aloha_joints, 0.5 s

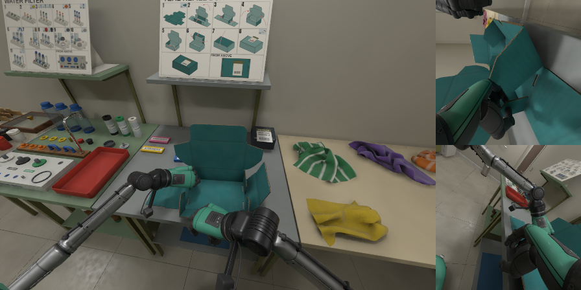R joints 10 28 -51 132 26 -67 -1, 278 60 77, 8 13 -99, 44 89 16, 33, tips 15 23 124, 21 70 125, 4 72 125, -13 72 122, -28 74 109. L joints 9 38 -23 106 63 -41 -92, 505 145 47, 75 -3 -66, 4 100 0, 0, tips 17 -36 106, 19 -50 107, 7 -45 62, -10 -43 56, -22 -42 51. Torso joints 352. Base. Head 4 38. Camera 99 6 560, 77 6 -63, 7 -100 0
[0.155, 0.665, -0.409, 1.843, 1.100, -0.718, -1.608, 0.00, 0.017, -0.036, 0.106, 0.019, -0.050, 0.107, 0.007, -0.045, 0.062, -0.010, -0.043, 0.056, -0.022, -0.042, 0.051, 0.180, 0.486, -0.886, 2.300, 0.454, -1.165, -0.019, 0.34, 0.015, 0.023, 0.124, 0.021, 0.070, 0.125, 0.004, 0.072, 0.125, -0.013, 0.072, 0.122, -0.028, 0.074, 0.109, 0.352, 0.000, 0.000, 0.000, 0.071, 0.656]

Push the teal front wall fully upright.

[0.160, 0.659, -0.415, 1.824, 1.106, -0.715, -1.619, 0.00, 0.020, -0.052, 0.098, 0.024, -0.034, 0.094, 0.007, -0.046, 0.063, -0.010, -0.043, 0.056, -0.022, -0.042, 0.051, -0.095, 0.328, -0.954, 2.233, -0.172, -1.016, 0.299, 0.35, 0.015, 0.022, 0.125, 0.021, 0.071, 0.125, 0.004, 0.072, 0.125, -0.013, 0.072, 0.122, -0.028, 0.075, 0.109, 0.352, 0.000, 0.000, 0.000, 0.071, 0.656]
